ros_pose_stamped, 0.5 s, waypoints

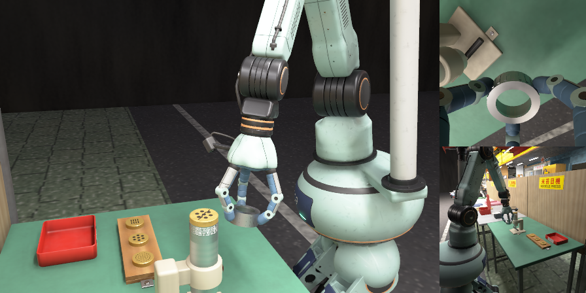R 265 315 157, 13 14 -98, -86 -48 -19, 50, tips 0 -32 146, 29 17 146, -29 17 146. Base. Camera 370 971 498, -8 -95 -30, -100 8 1
pose: {position: {x: 0.2649, y: 0.3149, z: 0.1573}, orientation: {x: -0.860, y: 0.500, z: -0.021, w: 0.097}}
gripper: {position: 0.0500}
thumb: {thumb_x: 0.0000, thumb_y: -0.0321, thumb_z: 0.1460}
index: {index_x: 0.0290, index_y: 0.0167, index_z: 0.1463}
middle: {middle_x: -0.0290, middle_y: 0.0169, middle_z: 0.1460}
base: {forward: 0.0000, left: 0.0000, turn_left: 0.000}

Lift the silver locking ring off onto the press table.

pose: {position: {x: 0.2431, y: 0.2878, z: 0.0481}, orientation: {x: -0.882, y: 0.471, z: -0.001, w: 0.000}}
gripper: {position: 0.0351}
thumb: {thumb_x: 0.0000, thumb_y: -0.0136, thumb_z: 0.1392}
index: {index_x: 0.0039, index_y: 0.0047, index_z: 0.1353}
middle: {middle_x: -0.0050, middle_y: 0.0039, middle_z: 0.1359}
base: {forward: -0.0001, left: 0.0000, turn_left: 0.000}
